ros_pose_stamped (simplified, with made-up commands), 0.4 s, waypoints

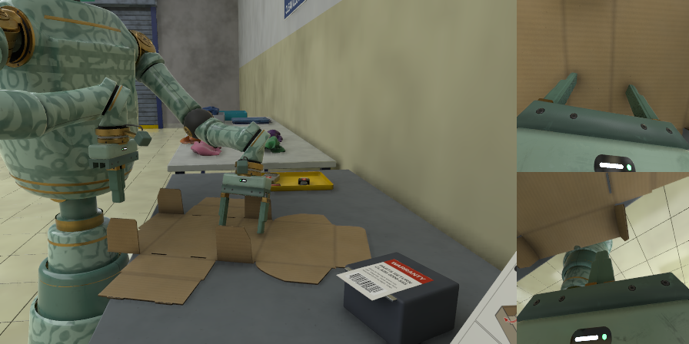R 273 -161 110, 1 -1 -100, 9 -100 1, 0. L 506 -20 18, -2 -34 -94, -100 6 0, 90. Base. Camera 825 -831 353, -31 92 -23, 95 32 0
right_pose: {position: {x: 0.2731, y: -0.1614, z: 0.1095}, orientation: {x: 0.999, y: 0.044, z: 0.003, w: 0.007}}
right_gripper: {position: 0.0000}
left_pose: {position: {x: 0.5060, y: -0.0203, z: 0.0177}, orientation: {x: 0.676, y: -0.716, z: 0.120, w: 0.127}}
left_gripper: {position: 0.0896}
base: {forward: 0.0000, left: 0.0000, turn_left: 0.000}

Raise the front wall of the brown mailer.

right_pose: {position: {x: 0.2742, y: -0.1612, z: 0.1091}, orientation: {x: 0.999, y: 0.040, z: 0.004, w: 0.008}}
left_pose: {position: {x: 0.5090, y: -0.0171, z: 0.0133}, orientation: {x: 0.676, y: -0.716, z: 0.119, w: 0.127}}
left_gripper: {position: 0.0895}
base: {forward: 0.0000, left: 0.0001, turn_left: 0.000}
